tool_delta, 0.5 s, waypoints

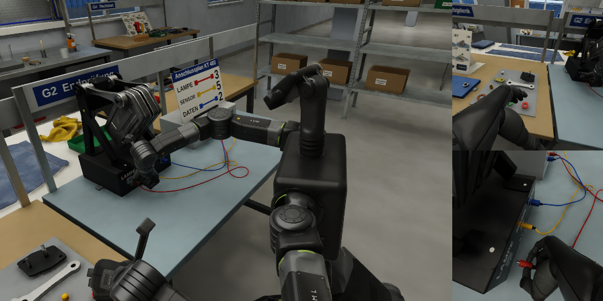R -345 712 965, -61 79 -2, 53 42 74, 2, tips 17 34 106, 18 58 108, 6 45 63, -10 43 56, -22 42 50. L -226 586 474, 9 76 64, 99 0 -14, 96, tips 15 12 123, 21 -106 124, 4 -106 125, -13 -107 122, -28 -104 102. Base. Camera 757, 0 50 87, 100 0 0

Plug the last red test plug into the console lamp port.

R514500509498498503498t500503498i501495498m500500500r500499500l500500500 L500500500500500500500t500500500i500500500m500500500 B500500500
